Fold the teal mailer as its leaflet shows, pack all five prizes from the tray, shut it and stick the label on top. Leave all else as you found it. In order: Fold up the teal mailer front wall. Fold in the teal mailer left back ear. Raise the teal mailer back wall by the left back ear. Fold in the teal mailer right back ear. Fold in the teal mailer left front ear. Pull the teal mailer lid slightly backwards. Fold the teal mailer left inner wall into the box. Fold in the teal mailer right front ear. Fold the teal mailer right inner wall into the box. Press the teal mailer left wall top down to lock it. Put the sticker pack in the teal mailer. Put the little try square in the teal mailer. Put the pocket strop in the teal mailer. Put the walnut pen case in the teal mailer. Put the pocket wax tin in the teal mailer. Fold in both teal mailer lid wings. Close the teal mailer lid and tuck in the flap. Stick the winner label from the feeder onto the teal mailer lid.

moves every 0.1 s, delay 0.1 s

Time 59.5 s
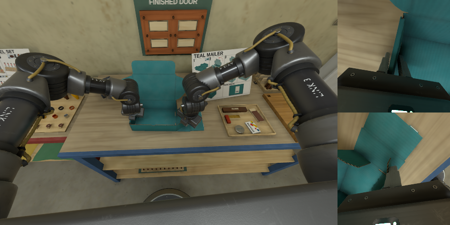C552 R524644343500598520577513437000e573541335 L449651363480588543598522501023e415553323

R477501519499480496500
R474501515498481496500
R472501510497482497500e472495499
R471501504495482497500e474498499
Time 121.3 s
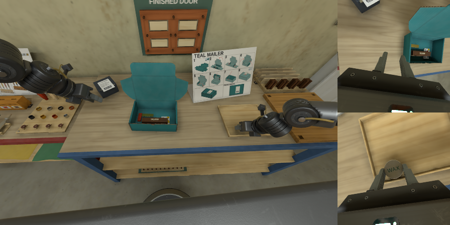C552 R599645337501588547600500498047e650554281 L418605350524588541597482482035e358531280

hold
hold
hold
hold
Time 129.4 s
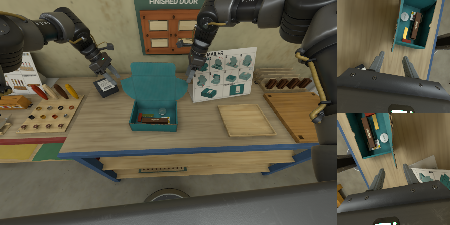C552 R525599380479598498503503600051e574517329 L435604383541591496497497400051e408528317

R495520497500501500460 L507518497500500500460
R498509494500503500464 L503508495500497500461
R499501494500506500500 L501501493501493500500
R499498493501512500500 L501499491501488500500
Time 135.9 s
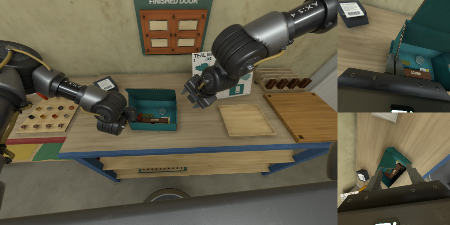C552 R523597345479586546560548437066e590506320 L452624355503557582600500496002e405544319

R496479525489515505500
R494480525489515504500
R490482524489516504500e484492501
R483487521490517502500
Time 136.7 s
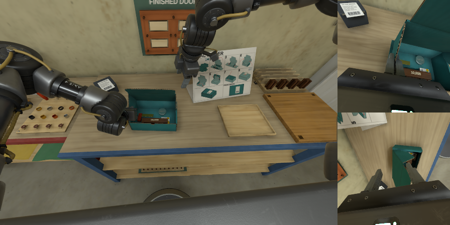C552 R513585362488596526518528406066e576502321 L452624355503557582600500496002e405545319

R454506504493516495500
R452507500495512496500
R451507494498506497500
R461510489500502499500e459508492
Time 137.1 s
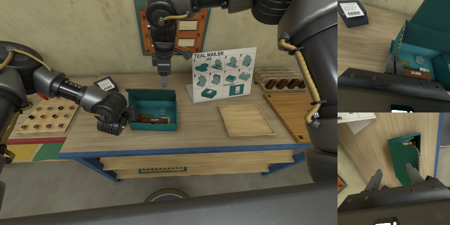C552 R494588364499598518498518402066e548506322 L452624355503557582600500496002e406545319

R479514485
R495518485
R501522487
R501526490
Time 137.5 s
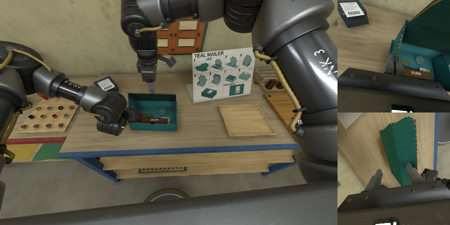C552 R483593358501598517497518402066e538510322 L452624355503557582600500496002e405545319

R501528493500500500500
R501528497499500500508
R501528501
R501526503494499500500
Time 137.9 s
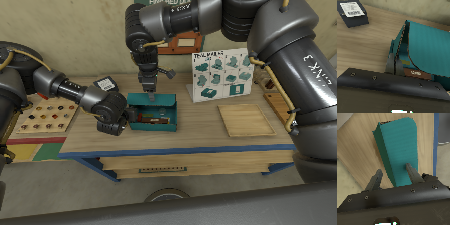C552 R483602356501599517496517401065e538514324 L452624355503557582600500496002e406545319

R501522504488499500500
R501520504483500500500 L500499501
R502519504481500501500
R501515505487500501490
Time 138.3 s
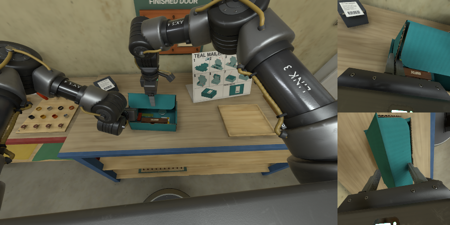C552 R483610357501600501497501400074e534523326 L452624355503557582600500496002e405545319

R501509506499500501500
R501504505506500500500
hold
hold
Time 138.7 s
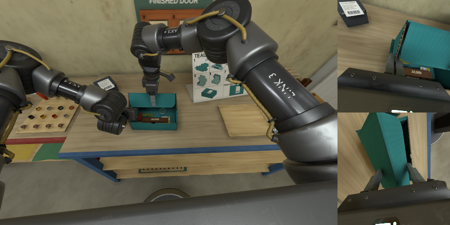C552 R484615359500600493497493400066e532527326 L452624355503558582600500496002e405544318

hold
hold
hold
L501499501501499500534e509495501
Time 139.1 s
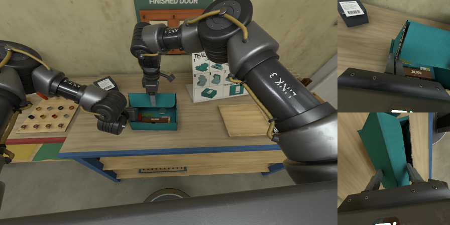C552 R484615359500600494497494400065e532527326 L452624355503558581600500497002e405544319

Le514491504
L500498501501499499500
L499499498500499497500
L497499491498498491500
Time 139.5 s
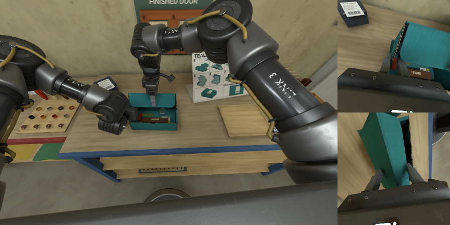C552 R483615359500600494497494400065e532528326 L452624355502557582600500498025e408542319

L496498484496498485500
L494497482494497483500
R501502500502500500500 L493496484493497483490
R502507497508499500500 L494496485493497482500
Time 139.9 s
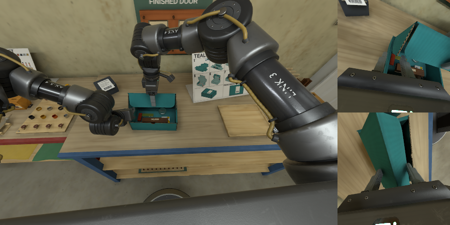C552 R484615359500600494497494400065e533528327 L450623350511561578598480503036e387546310

R502513494515498499500e514494503 L492496487493496482500
R502516491518499499500 L489497489492496482500
R502517490519500500500 L487498491492496482500
R502518490520500500500 L485499492492496483500
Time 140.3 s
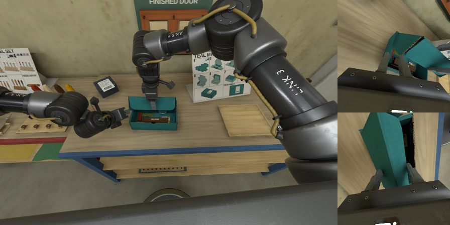C552 R483619357501599512498512401065e536526327 L447622345520565573591460511026e371551299

R502518491520500500500 L484500493492496483500
R502518493518499499500 L484500493492497483500
R502517494516499499500 L484500493492497483500
R501517495515500500500 L484499494492496483500
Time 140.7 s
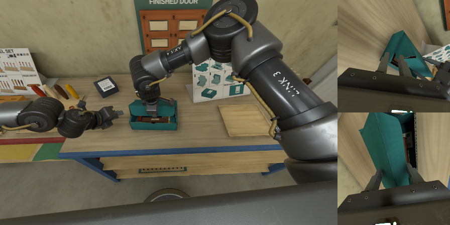C552 R484625353501592539498539408066e534528327 L440622342532567567578441522026e357556282

R501515496513500500500 L484500496492495483500
R501510497504500500500 L484500498492495482500
R501505498493499500500 L484499500493495482500
R501503498487499500496 L485500504494494483500
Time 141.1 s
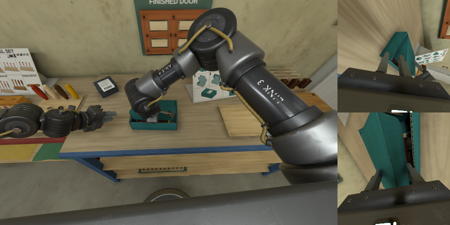C552 R484631351501585552498552415067e529532326 L433622340546564561556426536026e348558265

R501503498486500500510e514498505 L486501510496492483500
R501503498484500500506 L486502519498490484500e498505493
R501502497481500500500 L487502527501489485500
R501502496480500501500 L490503536504488488500
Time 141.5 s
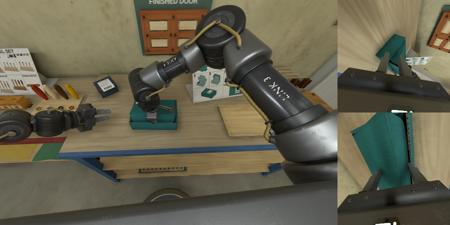C552 R484631350501593537498537407075e532532328 L427622344552557563536418545026e346560261

R501502495480500501510 L492504542506486489500
R501502495481500501500 L493504545507485490500
R500502496482500501500 L492505545507485490500
R501503496482500500500 L492504545507484490500
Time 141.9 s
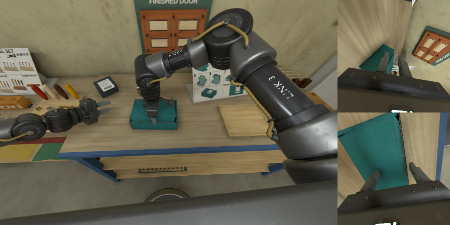C552 R483631348500599511498511401085e537534329 L423623360548544576513411543026e349566267

R501504495482500500505 L492505546507484491500e518522524
R501505495484500500500 L491505546507484491500e521523526
R501506496487500501500 L487507545507485491500e522523524
R501507497491500500500 L478510540506487492500
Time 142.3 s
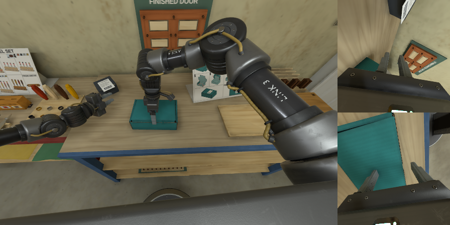C552 R484632346500599487498487401090e535538330 L420625379535530589491407535026e357576276

R501507498 L469513533504491494500
L462516523502495497500
L462516515
R501504498498500500500 L474511509
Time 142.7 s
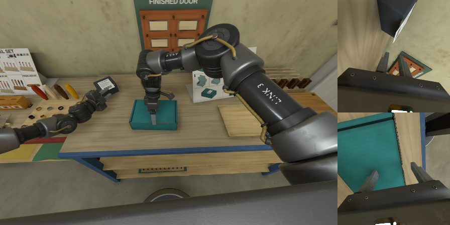C552 R483634346500598481498481402090e533540329 L408630394525521594479406527026e363583282

L487505504500499500500
L496502501
hold
hold
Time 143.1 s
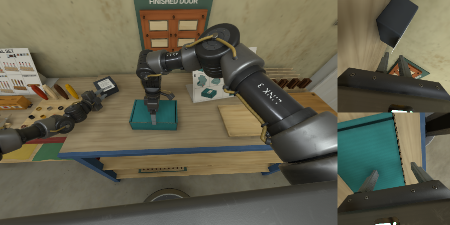C552 R483634346500598481498481402090e533540329 L401633396525521595478406527026e363584281

hold
hold
hold
L501500501
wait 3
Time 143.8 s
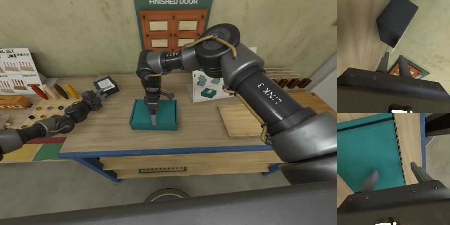C552 R483634346500598481498481402090e533540329 L401633396524521595478406527026e363585281

R503491501499494501460 L504504516
R506479505500489502460 L507507530500500500494
R509479510501485503460 L508506529
R510488511502483504460 L505502519500500500474
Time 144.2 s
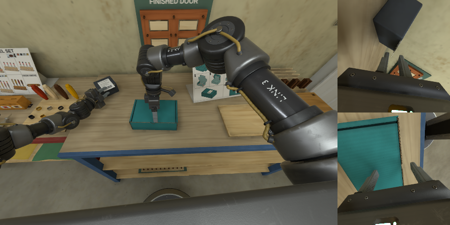C552 R486628348500598482511482402074e535535329 L403635404525521595478406527020e370587287

R509494511504481504462 L502496508
R509496511504481504500e507487500 L500493502e499493502
R509498513504481504500 L500499500e499494502
R509499513504482504500 L500498500
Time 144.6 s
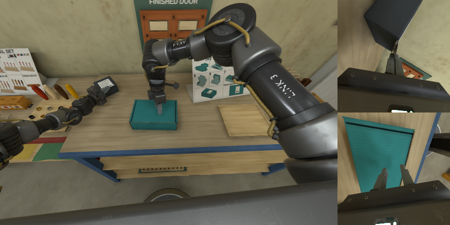C552 R489626352499599486535488407036e538531329 L403634407525521595479406526000e371587290

R509498512504482504500 L500494500
R509497511504481503500 L501488500
R509497511504481503500 L502479504
R508497511504481504500 L502469509
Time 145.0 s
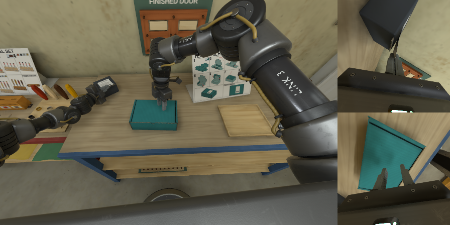C552 R492625357497600491560495420036e541528329 L404630407525521595479406527000e370585289

R509498512504482504500e514499503 L502463512
R509498512504482504500e515500503 L503464511
R509498512504482504500e514500503 L502478507
R508498512504481504500e515501503 L501492502
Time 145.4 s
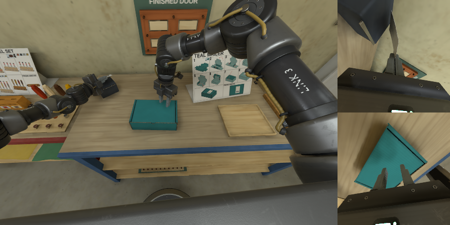C552 R496624362493600495579503439036e546527330 L404616411525521595479406526000e368577291

R508498511504481504500e515501503
R508498511504481504500e514499502 L500500500
R508497511504482504500e514500502
R509497511504482504500e515504503
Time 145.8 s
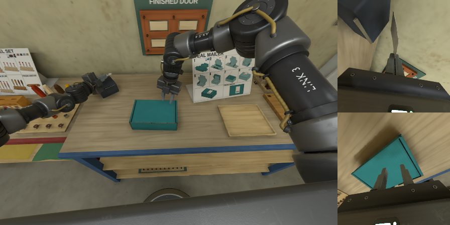C552 R499623367488599498592511463036e552527331 L405616412525521595478406527000e368576291

R509498511504481504500e514502502
R508498511504482504500e513500501
R505498507503489502500e507501501
hold
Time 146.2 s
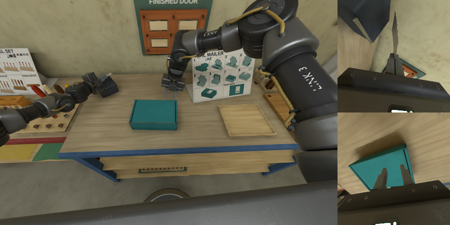C552 R503622371483598500598517488036e557527332 L405615412525521595478406527000e368576291

hold
hold
L520500486500504500500
R500500500 L540500473499509500500
L549500466499511500500e492495493
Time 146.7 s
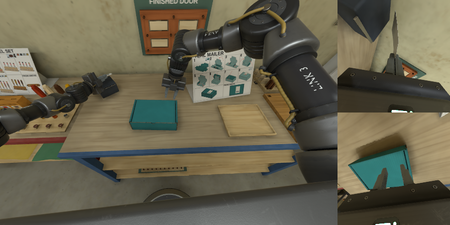C552 R503622371483599500598517489036e558527332 L407615410526521594479406527000e367576290

L547499467499511500500
L549499467499511499500
L548499467499512499500
L548500466499512499500
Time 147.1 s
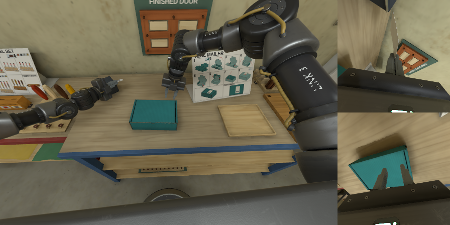C552 R503622372483598500598517489036e558528332 L430615394543523588483407532000e364575287

L548500466499512500500
L548499466499511500500e503500504
L549499466499512499500e505500506
L548499467499512499500
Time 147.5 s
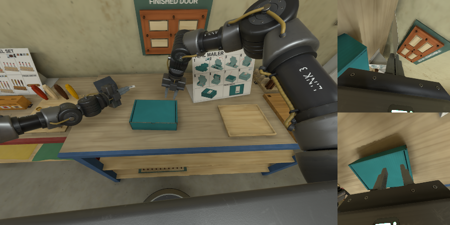C552 R503622372483599500598517489036e558528332 L447615382555524580488407535000e365575287

L548500466499512500500
L548500466499511500500
L548500465498511499500
L547500466498511499500e514504513
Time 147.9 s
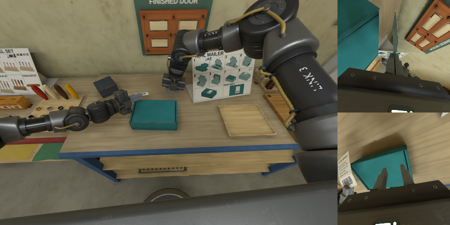C552 R503622372483599500598517489036e558528332 L467615367567524570494408538000e368577290

L545502468499511500500e515504514
L533511476500508500500e514510509
L519522484500505500500
L507527489
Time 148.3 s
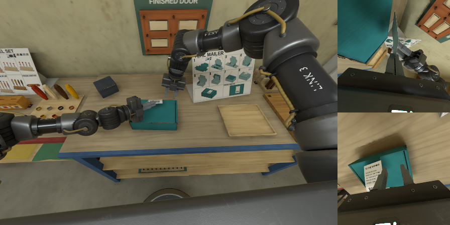C552 R503622372483598500598517489036e558528332 L484617355576525560499409540000e373580295

R497501500500499499500 L502525490
R485505500500497496500 L500522492
R472511500500494492500 L500518494
R464514499501492489500e438523492 L499513496
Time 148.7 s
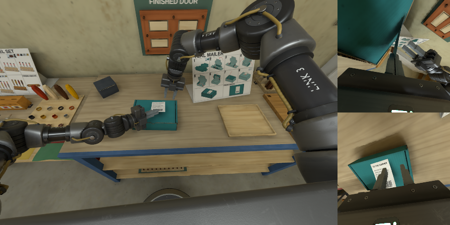C552 R499624372486599500599514492036e547530331 L486628350577525558500408540000e375589292

R465515499501493489500e439528488 L498508498
R475516497501495493500e454528489 L499505499
R487518496500497496500e472524492
R496519496
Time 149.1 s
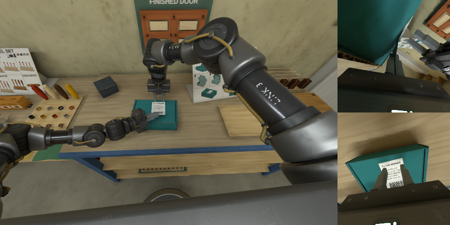C552 R487630371499600500600501501036e529541328 L487631350577526558501408540000e377590292

R499518496
R500512497 L501501500499500498500
R500506499
hold
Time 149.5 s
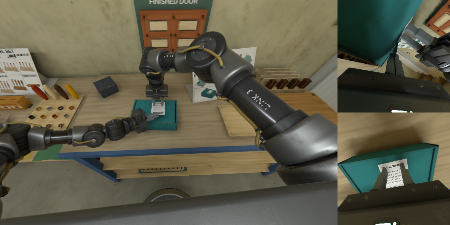C552 R486636370500600500600500502035e528544328 L486631350577526558501409540000e376590292

hold
L501500500500500498512
L500498499
L499497498
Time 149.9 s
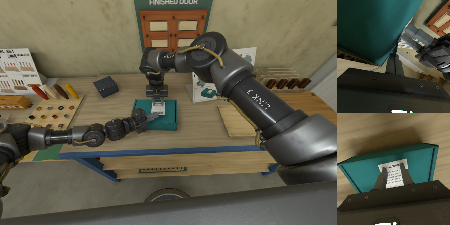C552 R486636370500600500600500502035e528544328 L486631350577526558501409541001e376590293

L497497496
L490495488
L482493480500500500518
R500504499500500500500 L474488474500500500500e473487478
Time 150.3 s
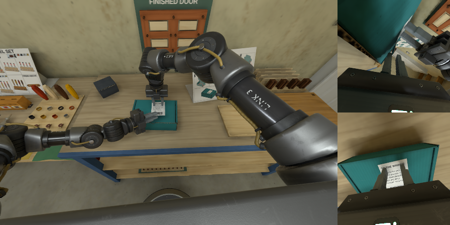C552 R486636370500600500600500502036e528544328 L484630347578525558499409541012e374590290

R500503497 L469483473e469482474
R500497487 L466479473e467479469
R501492477 L465478473e468477466
R501497476 L465477472
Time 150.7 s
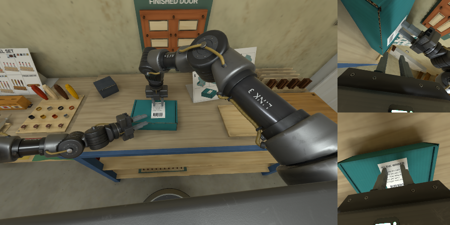C552 R486635368500600500600500502036e530542328 L472623336577525558500409541030e361583279

R501506481 L468478473
R500509490 L480486484
R500505495 L492495495
R501497487
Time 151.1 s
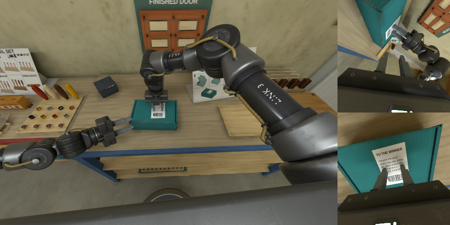C552 R486636361500600501600500502036e534541330 L460615326577525558500409540030e351574266

R501491476
R501497475
R501507481
R500510490
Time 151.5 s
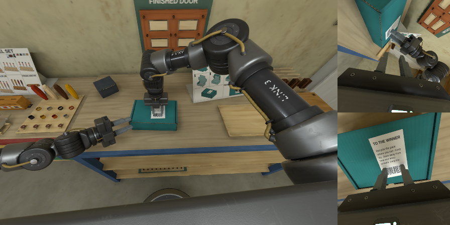C552 R486634353500600501600500502036e538538330 L459615326578525558499409541030e350574265

R500506498
hold
hold
R504485500499500501500
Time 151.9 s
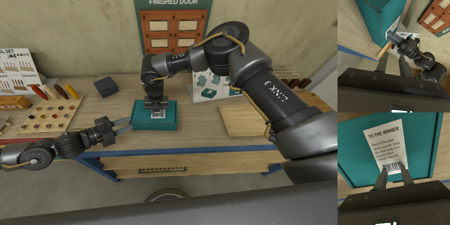C552 R487636351500600501600500502036e538539331 L459615326578525558499409540030e350574265

R510468501499501502500
R523462503499502505500 L500499500
R535468503499503508500
R541473504499503509500
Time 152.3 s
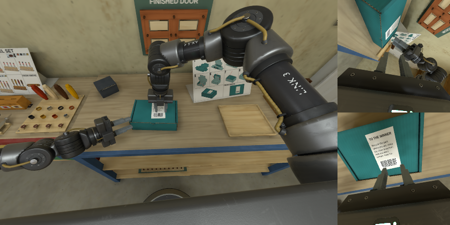C552 R495623351494600500600506499036e554531333 L459615326578525558499409541030e351574265

R542474505499504509500
R541475505499504509500
R538476504499503508500e557488491
R524484502499502505500
